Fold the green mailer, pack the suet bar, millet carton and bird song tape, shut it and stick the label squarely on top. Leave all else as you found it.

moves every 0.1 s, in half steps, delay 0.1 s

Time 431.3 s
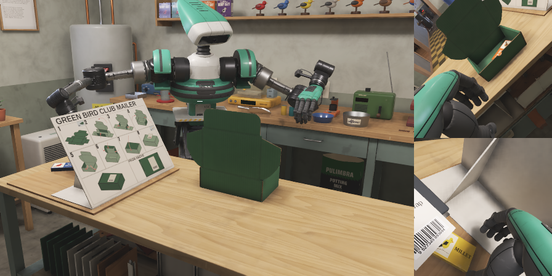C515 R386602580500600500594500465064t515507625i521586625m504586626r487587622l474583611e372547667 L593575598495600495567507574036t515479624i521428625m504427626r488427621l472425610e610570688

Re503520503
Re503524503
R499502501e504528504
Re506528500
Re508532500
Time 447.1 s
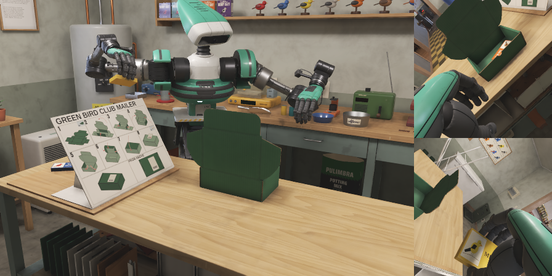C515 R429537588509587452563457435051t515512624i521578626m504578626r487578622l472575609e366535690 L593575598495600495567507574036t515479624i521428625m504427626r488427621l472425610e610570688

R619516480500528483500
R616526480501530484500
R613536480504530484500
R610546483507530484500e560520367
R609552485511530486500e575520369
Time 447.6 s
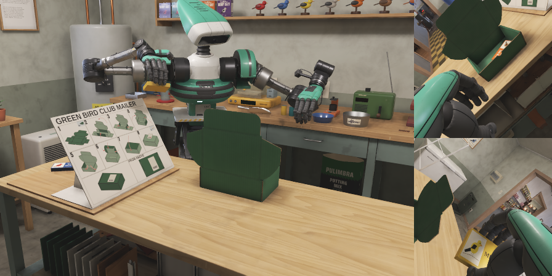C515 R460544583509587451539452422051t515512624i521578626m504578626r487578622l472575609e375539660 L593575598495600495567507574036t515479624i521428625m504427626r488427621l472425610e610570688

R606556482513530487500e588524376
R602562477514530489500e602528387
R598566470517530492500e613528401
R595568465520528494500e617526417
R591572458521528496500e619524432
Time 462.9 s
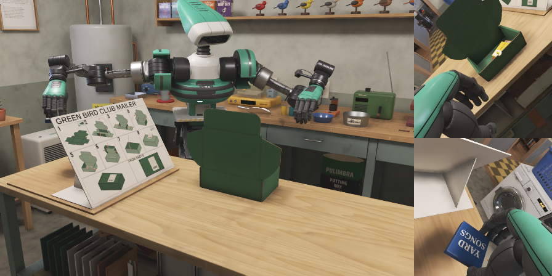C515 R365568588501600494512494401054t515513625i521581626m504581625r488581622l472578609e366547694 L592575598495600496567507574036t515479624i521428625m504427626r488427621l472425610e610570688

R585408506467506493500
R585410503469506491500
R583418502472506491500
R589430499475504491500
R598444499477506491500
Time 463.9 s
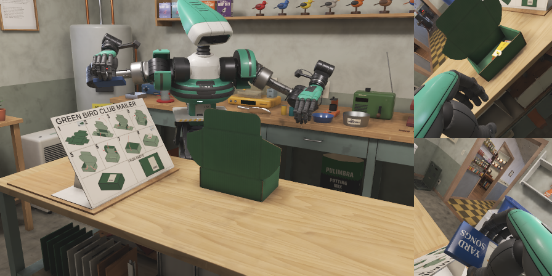C515 R416536585509588453498453412054t515512625i521581626m504581625r488581622l472578609e366544688 L593575598495600495567507574036t515479624i521428625m504427626r488427621l472425610e610571688

R622504492494506494500
R620510493497506494500
R619518492497508494500
R616528492500508494500e544444400
R613536492504506496500e555444400
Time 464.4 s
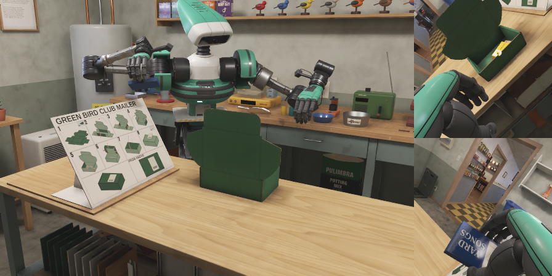C515 R447539582510586450490451414054t515512625i521581626m504581625r488581622l472578609e373530664 L593575598495600495567507574036t515479624i521428625m504427626r488427621l472425610e610570688

R609544493506506497500e569450400
R609554493508506497500e584460400
R606558487510508499500
R602562483513508499500
R598564476517506500500
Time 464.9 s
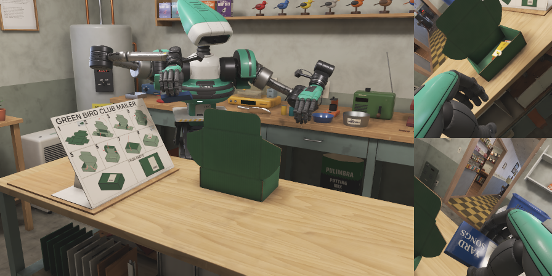C515 R476553579508589456484457411054t515512625i521581626m504581625r488581622l472578609e395521639 L593575598495600495567507574036t515479624i521428625m504427626r488427621l472425610e610570688

R593566469518506501500e603500434
R588570460521506501500e602504444
R581574453525506503500
R578576448528506503500
R575580445528506503500
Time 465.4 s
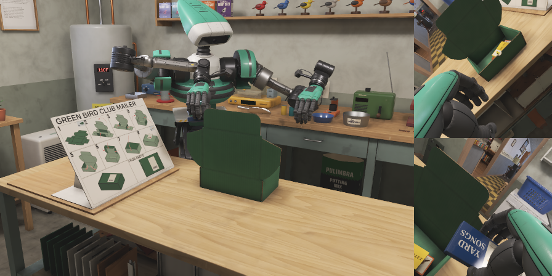C515 R499572570504597474479476405054t515512625i521581626m504581625r488581622l472578609e422524624 L593575598495600495567507574036t515479624i521428625m504427626r488427621l472425610e610571688

R572580445525506503500
R568578449524504504500
R558578456520504503500e595540496
R547576462516502501500e583540502
R533568470508502500500e566538504
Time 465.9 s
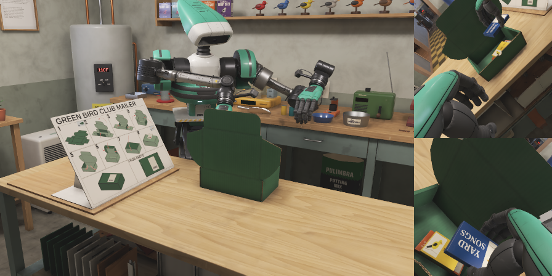C515 R516593558500600496474496403054t515512625i521581626m504581625r488581622l472578609e448535621 L593575598495600495567507574036t515479624i521428625m504427626r488427621l472425610e610570688

R521564479506500500500
R513556484501500499500
R507552493t501509499m501497499r499499500
R503542497
R499532499
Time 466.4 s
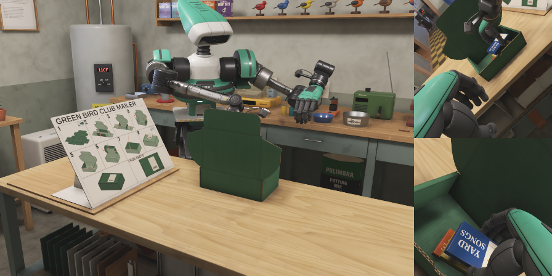C515 R521609554500600500474500404053t515513625i521581626m504581625r487581622l472578609e456544623 L593575598495600495567507574036t515479624i521428625m504427626r488427621l472425610e610570688

R499516499
hold
R500498500
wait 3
R499498501
hold
hold
Rt499509499
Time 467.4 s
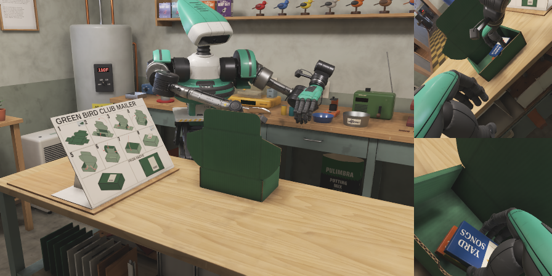C515 R521612554500600500474500403053t516513624i521581626m504581625r487581622l472578609e456545623 L593575598495600495567507574036t515479624i521428625m504427626r488427621l472425610e610570688

hold
hold
Rt500504500i500498500m500498500
Rt501500500i500501500m500499500r500499500
Rt500499500m500501500r500501500l500501500
Rt500499500i500502500m500502500r500502500l500502500
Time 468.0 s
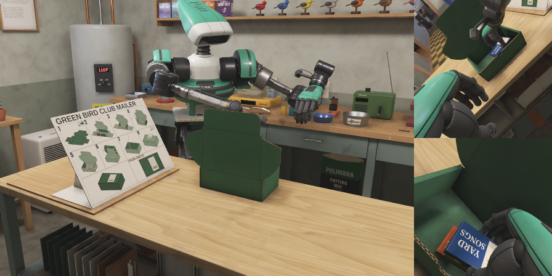C515 R521612554500600500474500404056t516511624i521582626m504582625r487581622l472578609e456545623 L593575598495600495567507574036t515479624i521428625m504427626r488427621l472425610e610570688

Rt500498500i500502500m500503500r500503500l500503500
Rt500497500i500503500m500503500r500504500l500504500
Rt500494500i500505500m500505500r500506500l500510500
Rt500496500l500510499
Rr501503500
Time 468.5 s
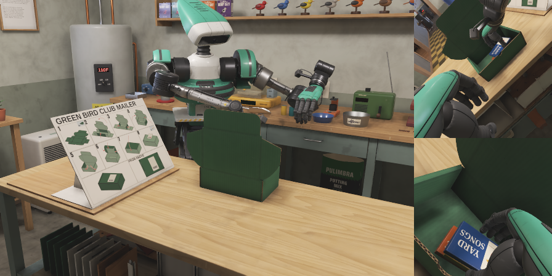C515 R521612554500600500474500404067t516506625i521588626m504587625r487588622l472590609e456545623 L593575598495600495567507574036t515479624i521428625m504427626r488427621l472425610e610570688

Rt499499500
Rl500502499
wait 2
R496462504
R489426511e467456493
R475412523494500494500e438446489
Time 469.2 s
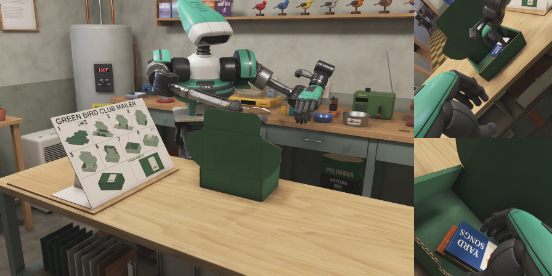C515 R520607555500600500474500404068t515505624i521588626m504588625r488589622l473587610e453541622 L593575598495600495567507574036t515479624i521428625m504427626r488427621l472425610e610570688

R462422538489498489500e411452490
R449428548483496486500e393458497
R443432554480496483500e385464507
R436438561479496479500e374474518
R433448564477496477500e380482527
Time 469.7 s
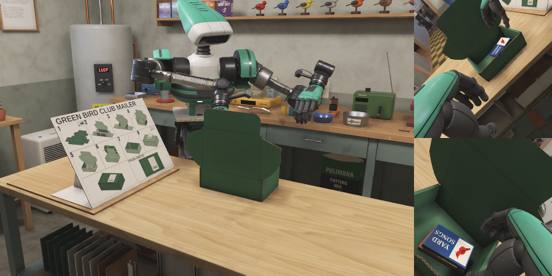C515 R509588565512598486475489404068t515505624i521588626m504588625r488589622l473587610e426531623 L593575598495600495567507574036t515479624i521428625m504427626r488427621l472425610e610570688

R456466544484498484500e422492521
R483486517
hold
hold
hold
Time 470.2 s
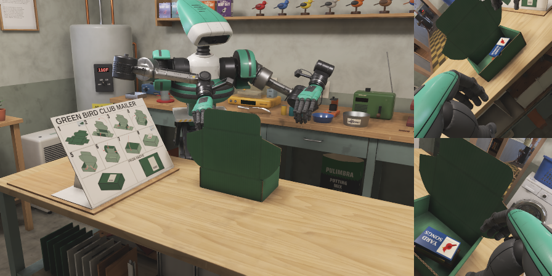C515 R502582572521595477475483405068t515505624i521588626m504588625r488589622l473587610e416530625 L593575598495600495567507574036t515479624i521428625m504427626r488427621l472425610e610571688

hold
hold
hold
R501500501500498500500 B500501499
R500500503 B501502498
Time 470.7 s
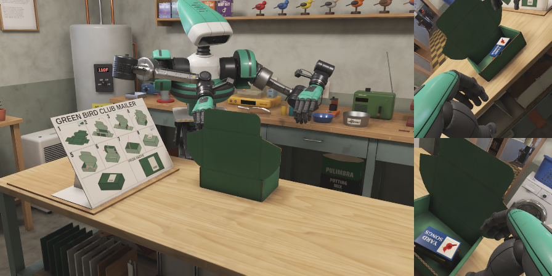C515 R502582572521595478476483405068t515505624i521588626m504588625r488589622l473587610e416530625 L593575598495600495567507574036t515479624i521428625m504427626r488427621l472425610e610571688

B501503498
R499500501 B501503498
R499500501500498500500 B501503497
B501504496
R497500503 B502505496
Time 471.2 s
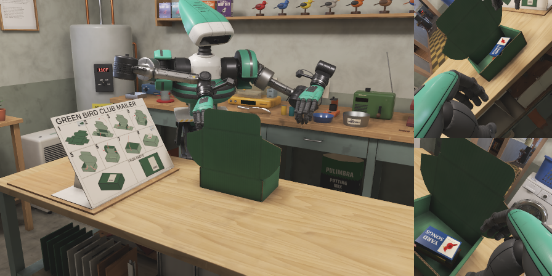C515 R502582572521595477476483405068t515505624i521588626m504588625r488589622l473587610e416530626 L593575597495600495567507573036t515479624i521428625m504427626r488427621l472425610e612571687

R497500503500498500500 B502505495
B502506495
R499500501500498500500 B502506494
R499498504500498500500 B502507494
R497498503500496500500 B502507493
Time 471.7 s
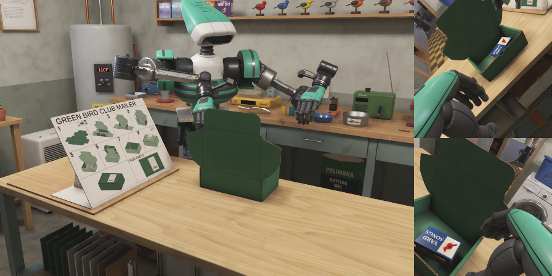C515 R502582572521595477475483405068t515505624i521588626m504588625r488589622l473587610e416530628 L594575594495600496569507572036t515479624i521428625m504427626r488427621l472425610e614571684

R496500504 B503508493
R497500506500498500500 B503509492
R497500503500498500500 B503509492
R497500503500496500500 B503509491
R496498504500496500500 B503510491
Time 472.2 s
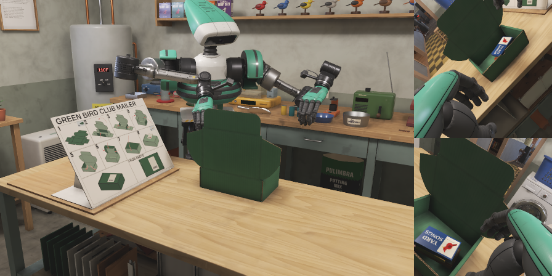C515 R502582572521595477476483405068t515505624i521588626m504588625r488589622l473587610e416530630 L595575591495600496571507570036t515479624i521428625m504427626r488427621l472425610e618571679

R494498506500496500500 B503511491
R497498506500496500500 B504511490
R499500507500496500500 B504511490
R496500504500496500500 B504512489
R496500504500496500500 B504512489
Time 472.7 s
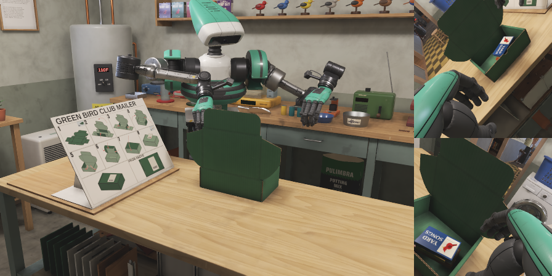C515 R502582572521595477476483405068t515505624i521588626m504588625r488589622l473587610e417530633 L597575586495600496573507568036t515479624i521428625m504427626r488427621l472425610e623571674

R494498506500496500500 B505513488
R496500507500494500500 B504513489
R496500504500494500500 B504514488
R497500506500494500500 B505514488
R496498507500496500500 B505514487
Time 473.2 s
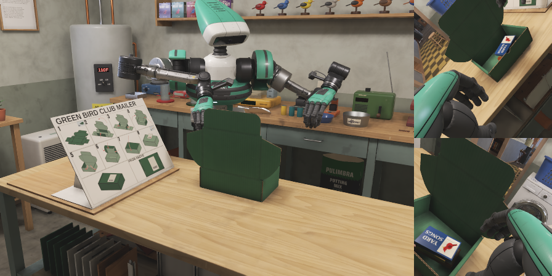C515 R502582572521595477476482405068t515505624i521588626m504588625r488589622l473587610e418531637 L598575581495600496576507564036t515479624i521428625m504427626r488427621l472425610e628571667

R494500506500496500500 B505514487
R494500506500494500500 B505515486
R493500507500494500500 B505515486
R496500507500494500500 B505515486
R496498507500494500500 B505516486
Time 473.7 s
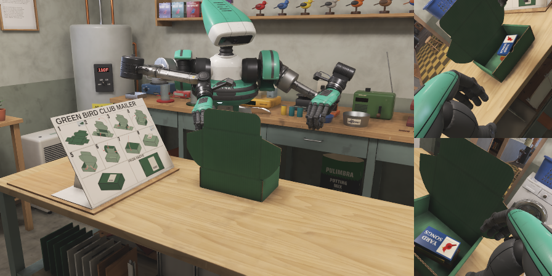C515 R502582572521595477476482405068t515505624i521588626m504588625r488589622l473587610e420531641 L600575574494600496579507560036t515479624i521428625m504427626r488427621l472425610e634571659

R494498506500494500500 B506516486
R494500506500494500500 B506516485
R493500507500494500500 B506516485
R493500507500494500500 B505517485
R494498508500494500500 B505517485
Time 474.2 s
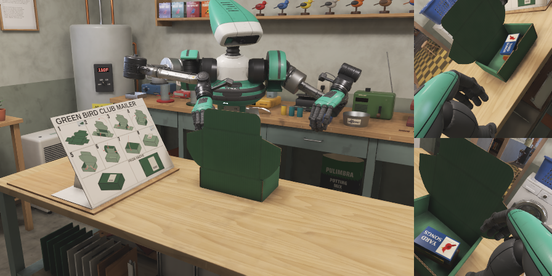C515 R502582572521595477476482405068t515505624i521588626m504588625r488589622l473587610e422532646 L601575567494600497583507556036t515479624i521428625m504427626r488427621l472425610e639571650

R496498510500494500500 B506517485
R496500507500494500500e493494510 B506517485
R494500506501494499500 B506517484
R493500507501494499500 B506517484
R493500510500494500500 B506517484
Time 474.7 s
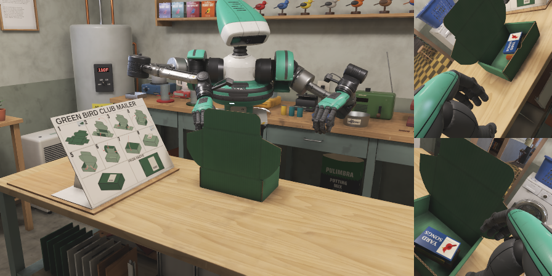C515 R502582572521595477476483405068t515505624i521588626m504588625r488589622l473587610e425531652 L602575559494600497586507551036t515479624i521428625m504427626r488427621l472425610e645570640

R494500508500494500500 B506518485
R494498506500494500500 B506518484
R494498506500494500500 B506517484
R494500506500494500500 B506517484
R492500508500494500500 B506517484
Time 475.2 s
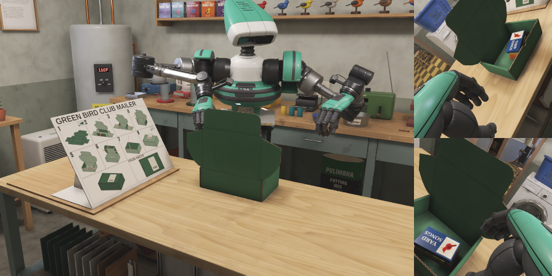C515 R502582572521595477475483405068t515505624i521588626m504588625r488589622l473587610e429531658 L602575552494600497588507546036t515479624i521428625m504427626r488427621l472425610e650570630

R494500508500494500500 B506518484
R496500507500494500500 B506517485
R496500507500494500500 B506517485
R494500508501494501500 B506517484
R492498508500494500500 B505518484
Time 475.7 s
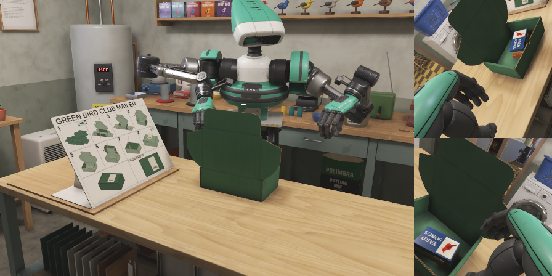C515 R502582572521595477475483405068t515505624i521588626m504588625r488589622l473587610e434532663 L602575544494600498591507541036t515479624i521428625m504427626r488427621l472425610e654570619

R493498507500494500500 B505517485
R496500507500494500500 B506517485
R496500507500492500500 B506516485
R493500507 B506516485
R493500507500494500500 B505516486
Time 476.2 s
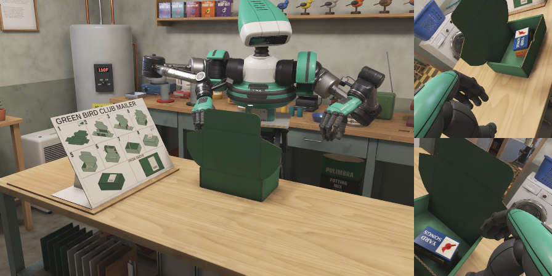C515 R501582572521595477475483405068t515505624i521588626m504588625r488589622l473587610e439532669 L601575536494600498593507536036t515479624i521428625m504427626r488427621l472425610e658570609

R494498508500494500500 B505516486
R496498507500494500500 B505516486
R497498506500494500500 B506515486
R494500506500494500500 B505515486
R493502504500496500500 B505515486
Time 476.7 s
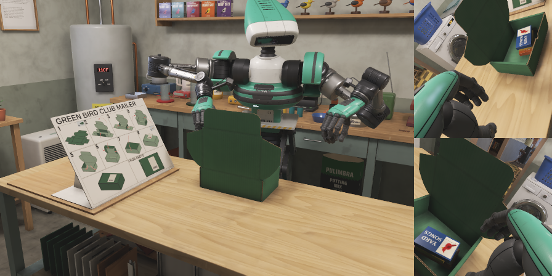C515 R501582572521595477476482405068t515505624i521588626m504588625r488589622l473587610e444533673 L601575530493600498595507531036t515479624i521428625m504427626r488427621l472425610e661570599

R493500507500496500500 B505515487
R497498508500494500500 B505514488
R497498506500494500500 B504514488
R494500506500496500500 B504513488
R494500506500496500500 B505513488
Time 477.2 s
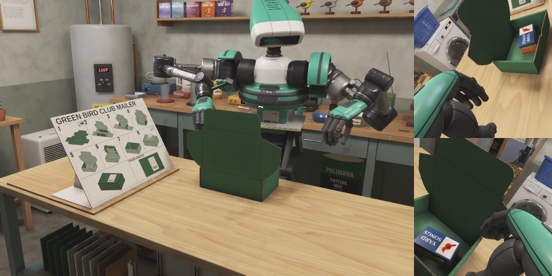C515 R501582572520595477475482405068t515505624i521588626m504588625r488589622l473587610e449533677 L600575524493600499596507527036t515479624i521428625m504427626r488427621l472425610e663570590

R496500507501496499500 B505512488
R496500504501496499500 B504512489
R496500504500496500500 B504512490
R497498506500496500500 B504512490
R497498506500496500500 B503511490
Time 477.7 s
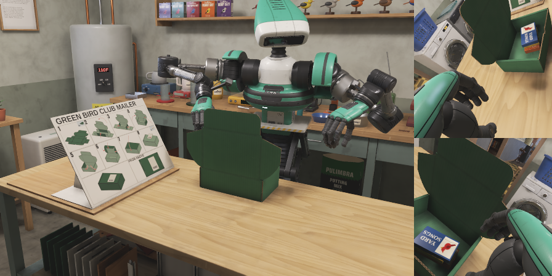C515 R501582572521595477475483405068t515505624i521588626m504588625r488589622l473587610e454534680 L599575518493600499597507523036t515479624i521428625m504427626r488427621l472425610e664570582

R496500504500496500500 B503510490
R496500504500496500500 B503510491
R496500504500496500500 B504509491
R497500503 B503509492
R499498504500498500500 B503508493
